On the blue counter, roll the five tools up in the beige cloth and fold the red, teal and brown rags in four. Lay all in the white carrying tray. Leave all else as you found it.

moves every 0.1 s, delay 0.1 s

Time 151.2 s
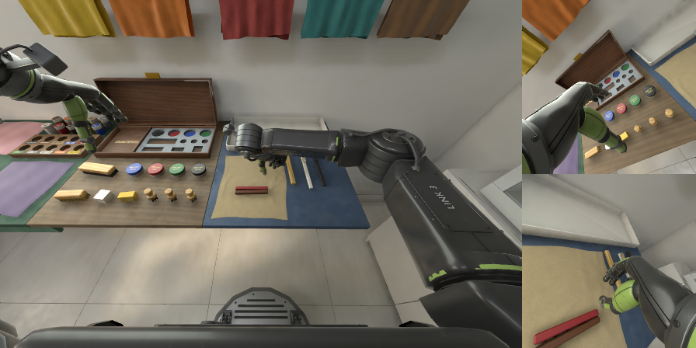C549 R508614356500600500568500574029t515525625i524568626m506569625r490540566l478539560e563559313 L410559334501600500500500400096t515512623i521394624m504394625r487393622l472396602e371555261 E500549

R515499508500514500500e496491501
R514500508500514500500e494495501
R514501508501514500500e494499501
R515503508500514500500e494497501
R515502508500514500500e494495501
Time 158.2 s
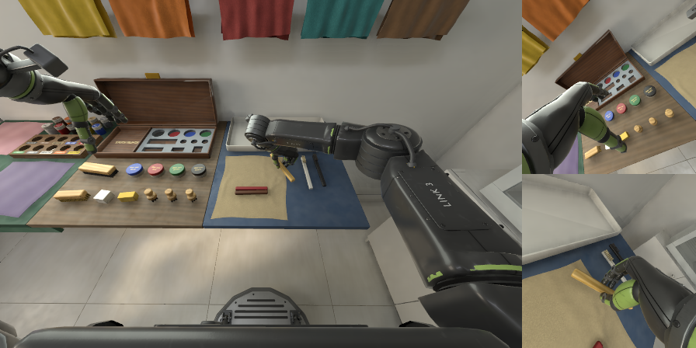C549 R519619365500600500589500546014t515532625i525560626m506561625r490543556l478541551e560556313 L410559333501600500500500400096t515512623i521394624m504394625r487393622l472396602e371555261 E500549

R488495492500486500500
R488496492500486500500
R488497492500487500500
R489498493500487500500
R489499493500487501500
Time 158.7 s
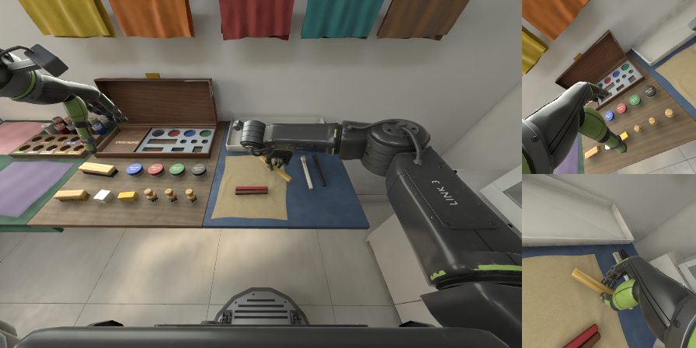C549 R512617361500600500574500567014t515532625i525560626m506561625r490543556l478541551e562554313 L410559334501600500500500400096t515512623i521394624m504394625r487393622l472396602e371555261 E500549

R489499493500487501500
R488500493500487500500
R488501492500486500500
R488501492500485500500
R488501492500485500500t501514496
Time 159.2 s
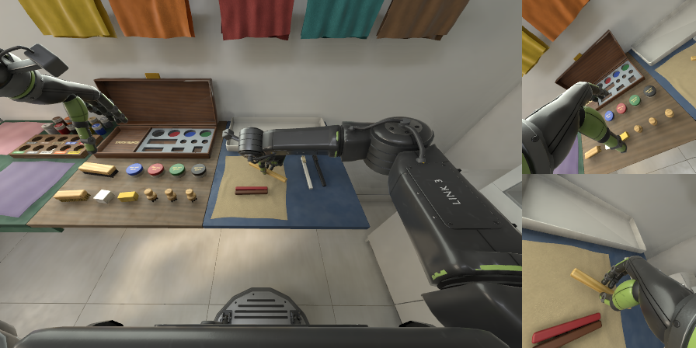C549 R505618357500600500554500584014t517532625i525560626m506561625r490543556l478541551e563553313 L410559334501600500500500400096t515512623i521394624m504394625r487393622l472396602e371555261 E500549

R487502492501485500500
R488503493501485501500
R488503493500486501500
R489503493500486500500
R489502493500487500500e500504500
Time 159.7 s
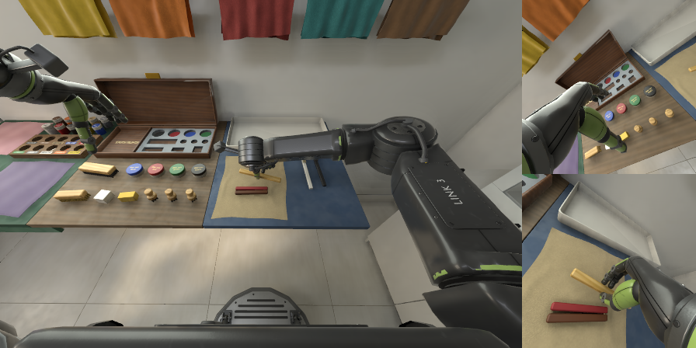C549 R498619354500600500529500596014t516532625i525560626m506561625r490543556l478541551e564553313 L410559334501600500500500400096t515512623i521394624m504394625r487393622l472396602e371555261 E500549

R490502493500488500500
R491502494500489500500t500514496
R493501495500491500500
R494501496500492501500
R495500496500494501500
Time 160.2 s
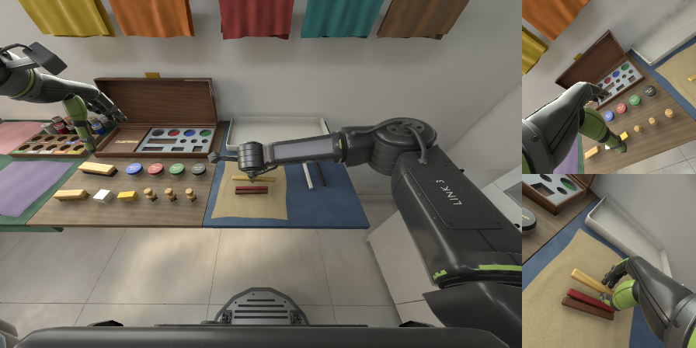C549 R492621351500600500508500600013t516532625i525560626m506561625r490543556l478541551e564553313 L410559334501600500500500400096t515512623i521394624m504394625r487393622l472396602e371555261 E500549

R498499497500497500500
hold
hold
R501502500
R501504500
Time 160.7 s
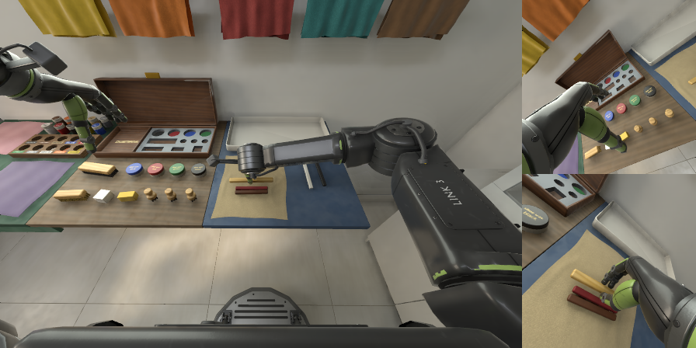C549 R491621350500600500502500600013t516532625i525559626m506561625r490543556l478541551e564553313 L410559334501600500500500400096t515512623i521394624m504394625r487393622l472396602e371555261 E500549

R501506499500499500500
R501506499
R502505499
R501504499t500511497i499495499m500496499
Rt500504499i500498499m500499499
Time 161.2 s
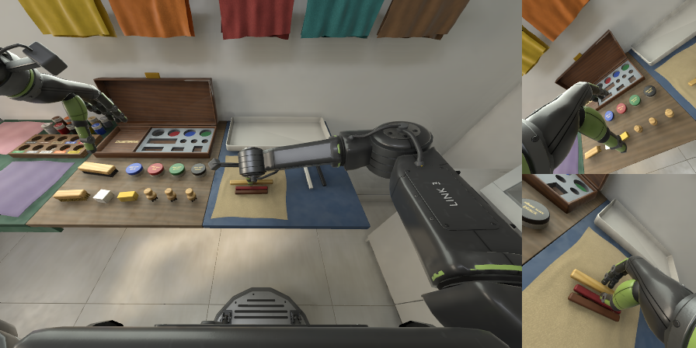C549 R491625350500600500501500600013t516532625i525560626m506561625r490543556l478541551e564555313 L410559334501600500500500400096t515512623i521394624m504394625r487393622l472396602e371555261 E500549

Rt500499500i500501500m500501500
Rt500497500i500503500m500503500
Rt500495500i500505500m500505500
Rt500495500i499507500m500506500r500498504l500499504
Rt500498500i499505500m500502500r500499503l500499503
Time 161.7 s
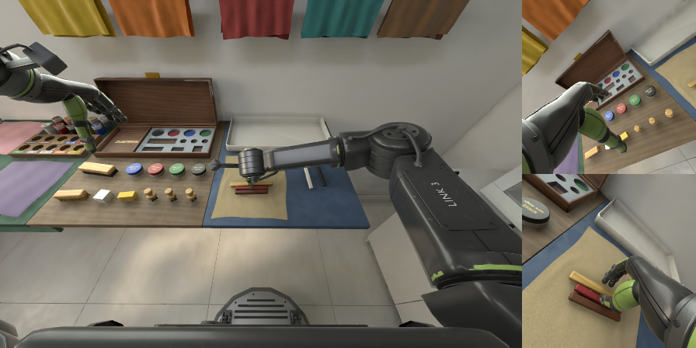C549 R491625350500600500501500600022t515528625i525564626m506565625r490543556l478541551e564556313 L410559334501600500500500400096t515512623i521394624m504394625r487393622l472396602e371555261 E500549

Ri499502499r500498506l501498505
Rm500499500r500500504l501500503
Rr500500504l500500503
Rr500500502l500500503
Rr500500502l500500502
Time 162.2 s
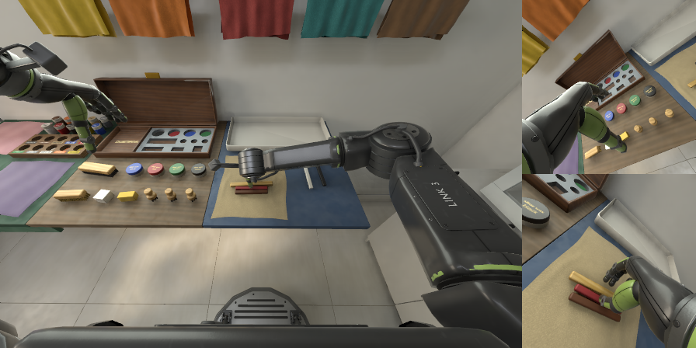C549 R491625350500600500501500600026t515526625i524567625m506567625r490542563l478540557e564556313 L410559334501600500500500400096t515512623i521394624m504394625r487393622l472396602e371555261 E500549

hold
R501498499m500501500r500499501l501500501
R501494499500501500500r500499501
R502489499500503500500
R502487499500504500500r500499501l500499501
R502486500500505500500
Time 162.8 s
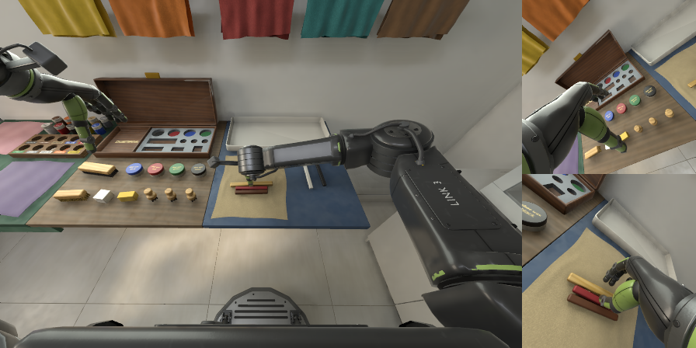C549 R491622350500600500504500600026t515526625i524567625m506567625r490541565l479540559e564554313 L410559334501600500500500400096t515512623i521394624m504394625r487393622l472396602e371555261 E500549

R504488501501506500500
R507491501500507500500
R511493502500510500500
R514493504500512500500
R516494505500513500500
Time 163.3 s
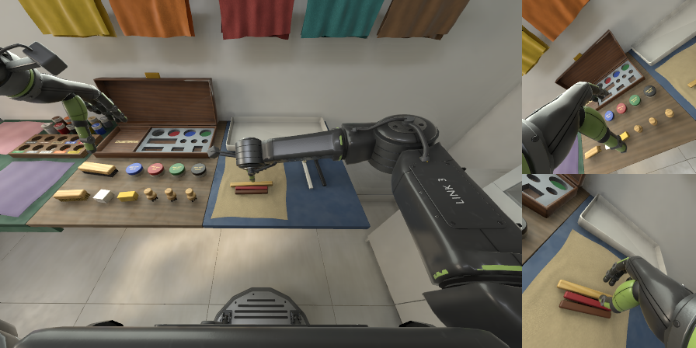C549 R495617351500600500518500598026t515526625i524567625m506567625r490540566l479539560e564552313 L410559334501600500500500400096t515512623i521394624m504394625r487393622l472396602e371555261 E500549

R519494506500514500500
R521494506500516500500
R522494507500517500500
R523495507500517500500
R525496507500517500500
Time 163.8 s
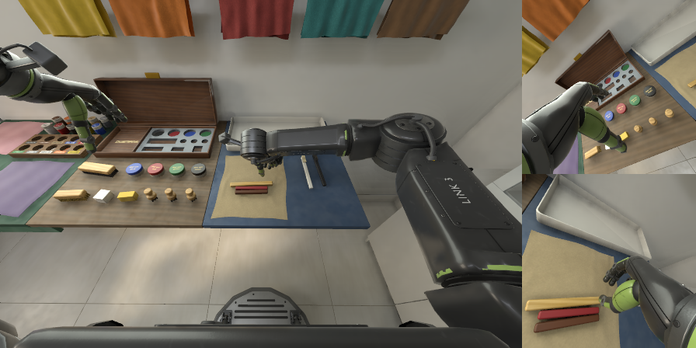C549 R505615355500600500546500589026t515526625i524567625m506567625r490540566l479539560e566551313 L410559334501600500500500400096t515512623i521394624m504394625r487393622l472396602e371555261 E500549

R524497506500517500500
R523497507500517500500
R522497507500516500500
R522498506500515500500
R521499505500515500500
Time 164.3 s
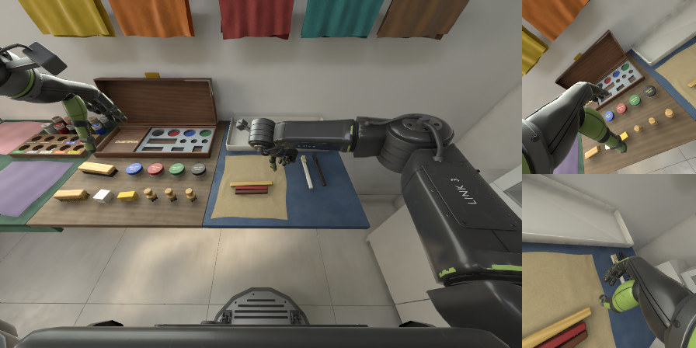C549 R517613359500600500571500571026t515526625i524567625m506567625r490540566l479539560e568551312 L410559334501600500500500400096t515512623i521394624m504394625r487393622l472396602e371555261 E500549

R520500505500515500500
R521501505500515500500
R522502506500515500500
R522503506500516500500
R522504506500516500500
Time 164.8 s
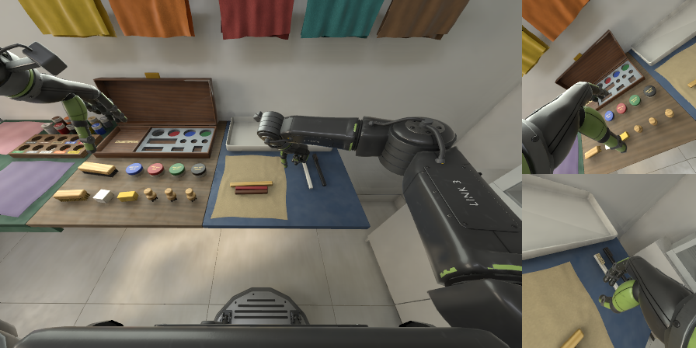C549 R528614363500600500588500547026t515526625i524567625m506567625r490540566l479539560e570552312 L410559334501600500500500400096t515512623i521394624m504394625r487393622l472396602e371555261 E500549

R522504505500515500500
R522504505500515500500e500498500
R521504505501515500500e499498500
R519503505501514500500
R517503504500512500500
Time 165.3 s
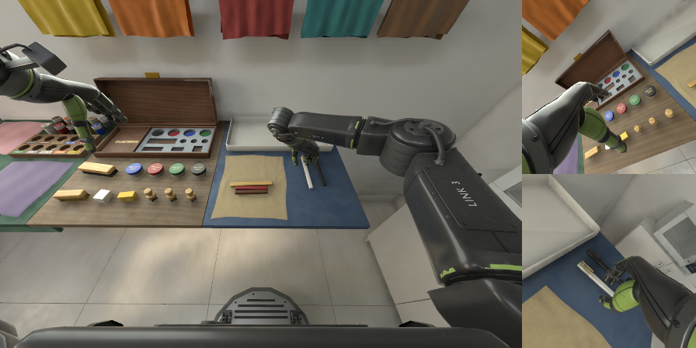C549 R540617366500600500598500520026t515526625i524567625m506567625r490540566l479539560e571553312 L410559333501600500500500400096t515512623i521394624m504394625r487393622l472396602e371556261 E500549

R515503503500510500500
R513502502500508500500
R511502502500506500500
R506500501500504500500
hold
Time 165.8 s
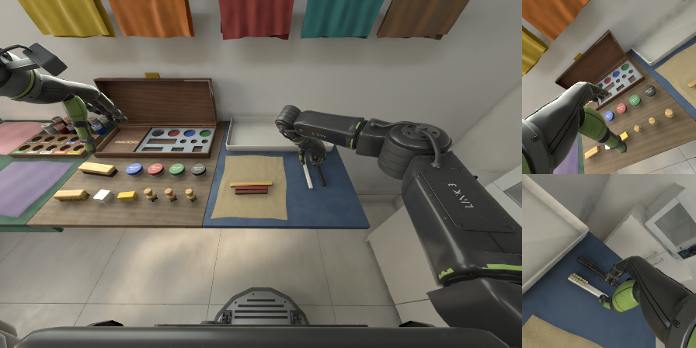C549 R546619368500600500600500504026t515526625i524567625m506567625r490540566l479539560e571555311 L410559333501600500500500400096t515512623i521394624m504394625r487393622l472396602e370555261 E500549

hold
hold
R501503499
R501508499
R501511499
R501512499
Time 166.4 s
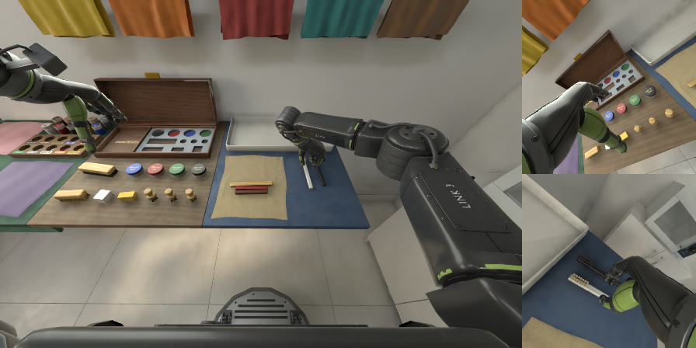C549 R546621368500600500600500503026t515526625i524567625m506567625r490540566l479539560e570556312 L410559333501600500500500400096t515512623i521394624m504394625r487393622l472396602e370555261 E500549

R501512498
R501512498
R501510499
R501508499
hold
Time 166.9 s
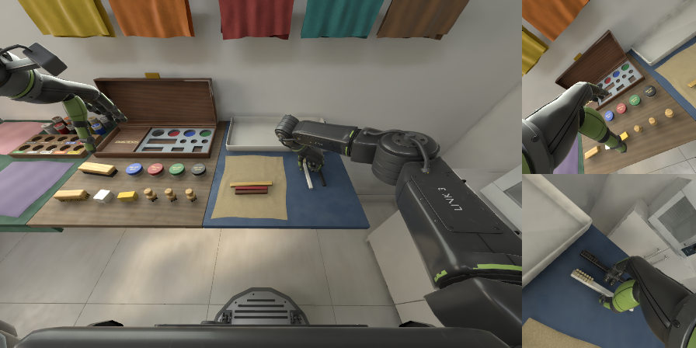C549 R546628368500600500600500503026t515526625i524567625m506567625r490540566l479539560e569560311 L410559333501600500500500400096t515512623i521394624m504394625r487393622l472396602e370555261 E500549

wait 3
Rt500499499
R501500499
hold
hold
Rt500502500m500499500l500500499
Rt500507499i500498500m500497499r500501498l500501498
Rr500500497l501500497
Rt501509498i499496499m500496499r500500497l501501497
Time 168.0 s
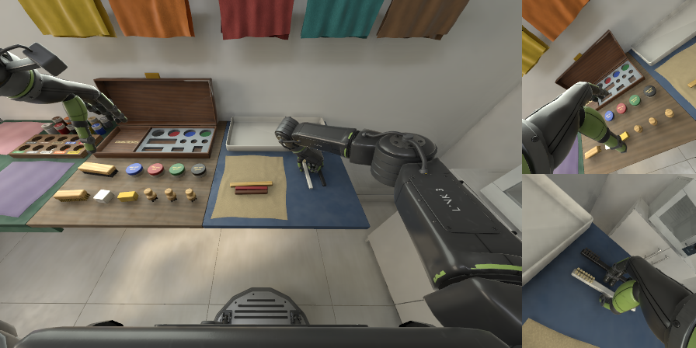C549 R547629368500600500600500503023t515528624i524567625m506566625r490540565l478539559e569560311 L410559334501600500500500400096t515512623i521394624m504394625r487393622l472396602e370555261 E500549

Rt501507498i499496499m500496499r500500497
Ri500496499r500500497l501501498
Rt500503500m500497500r500500497l500500498
Rt500503500i500498500r500500497l500500498
Rt500504499i500498500l500500498
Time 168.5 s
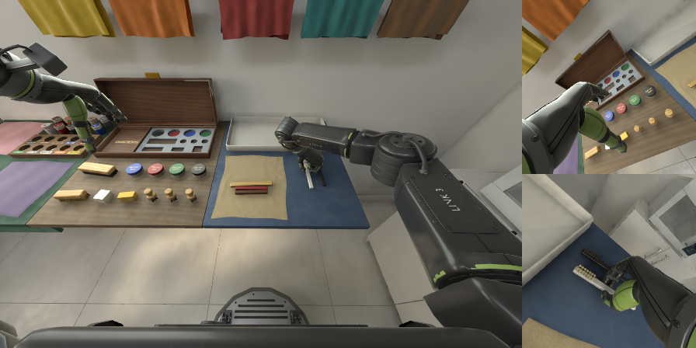C549 R546629368500600500600500503012t516536622i523562624m506562624r490540561l479540555e569561311 L410559333501600500500500400096t515512623i521394624m504394625r487393622l472396602e370555261 E500549

Rt500505499i499497500m500497499r500501497l500501498
Rm500496499l500501498
Rt500505499l500501498
Rt500506498i500496499m499496499r500501499
Rt500507498m499496499l500501499
R501496499r499501499
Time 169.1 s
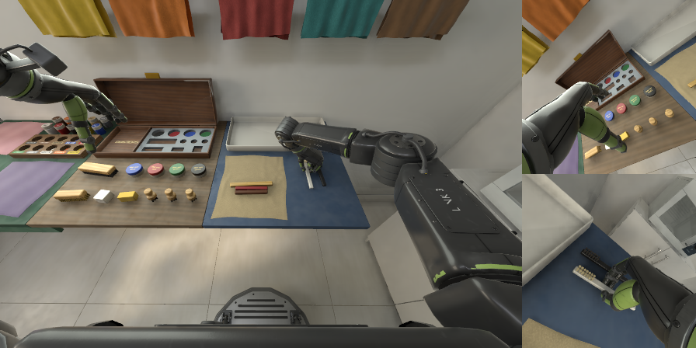C549 R546629368500600500600500503011t516536623i523562625m506561625r490541557l478541551e569560311 L410559333501600500500500400096t515512623i521394624m504394625r487393622l472396602e370555261 E500549

R501492498r499501499
R501489499m500495498
R501488499r500501500
R501489499
R501491499
